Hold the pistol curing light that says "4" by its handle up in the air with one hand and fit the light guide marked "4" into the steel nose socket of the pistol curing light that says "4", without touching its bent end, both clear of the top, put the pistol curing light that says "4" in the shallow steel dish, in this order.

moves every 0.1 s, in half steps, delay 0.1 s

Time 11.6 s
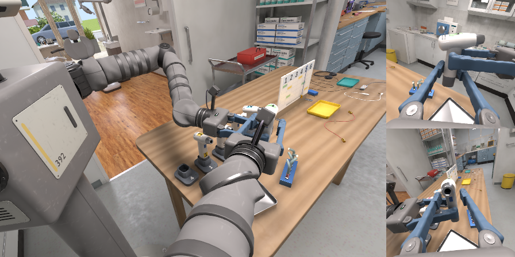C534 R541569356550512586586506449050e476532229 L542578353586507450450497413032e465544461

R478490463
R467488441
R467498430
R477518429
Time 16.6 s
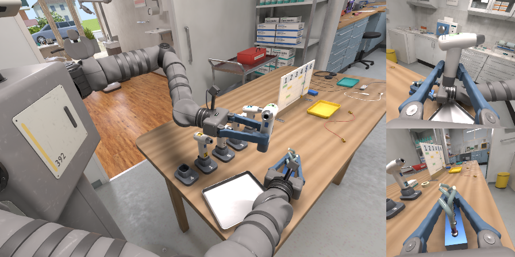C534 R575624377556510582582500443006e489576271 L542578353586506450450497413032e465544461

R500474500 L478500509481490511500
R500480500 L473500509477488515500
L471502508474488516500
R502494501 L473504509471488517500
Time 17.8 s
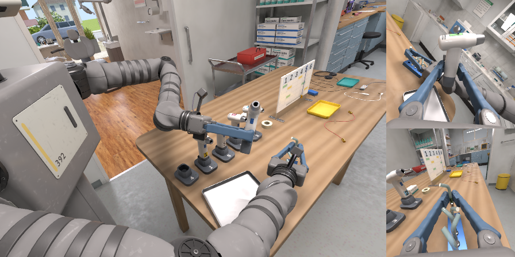C534 R579615382557510582582500443006e491572275 L532580357593513464476448418032e463558462

R493386492501500503500e507444445 L496508503474486516500
R482380482502498505500 L499508502474486516500
R472380471504496511500 L502510501473488518500
R461380461505494512500 L504512502473488518500
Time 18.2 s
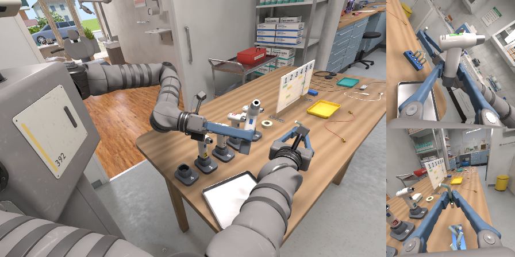C534 R578596381557510582582502443006e492564267 L531582358594517469488434426032e463563461

R457382456506494514500 L506510501471486517500
R453384455506494514500 L509510500472486515500
R447386458507494517500 L510510498472486515500
R440390464507494517500 L512512499474488516500
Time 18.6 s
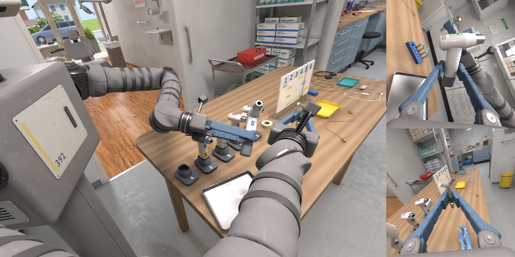C534 R571577373554512584583511445006e490550254 L533584358594522473501422438032e463568458

R428394474508492520500 L514512498473488518500e505514485
R419402483508492520500 L516514499473486518500e506514483
R417416493509492522500 L517514497474486516500
R422434500508494520500 L517512497475488514500
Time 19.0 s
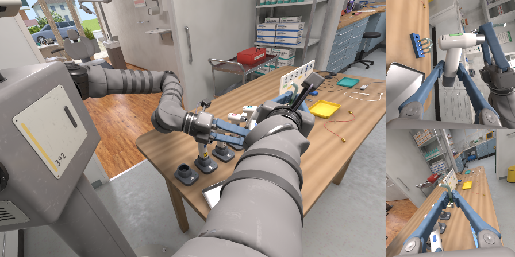C534 R559559368549513586583523449006e486532244 L535586357593528477514413452032e464571456

R444470510506496514500 L514510498480490513500
R467504517503496508500 L512506499487494509500
R486524520 L505502498493496505500
R494526517
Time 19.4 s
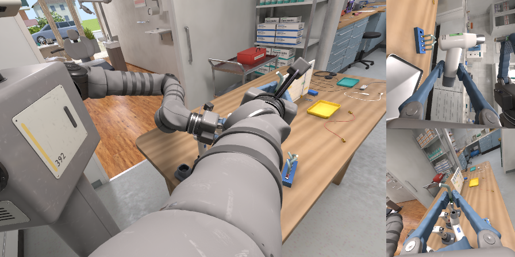C534 R550554370546514588582531452006e482522241 L537588357592532478522410463032e464574454

R497516510
hold
hold
hold
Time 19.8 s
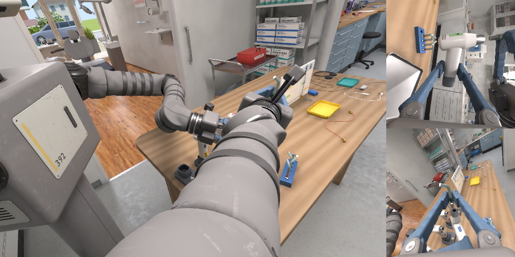C534 R549557372545514588582531453006e484524243 L538588357592532479523410464032e464574453

R500504500502502501500
R501508498
R498512499
R498514499501500498500
R497514501
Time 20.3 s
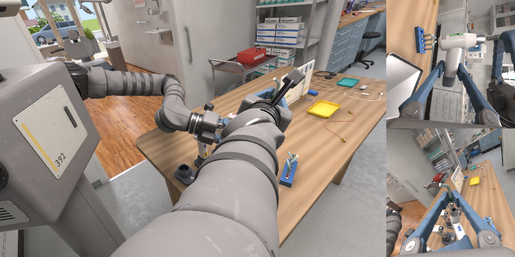C534 R549558371546514588582532452006e484525243 L538588357592532479523410464032e464574453

R497512501
R497510501
R496508500
R497510501
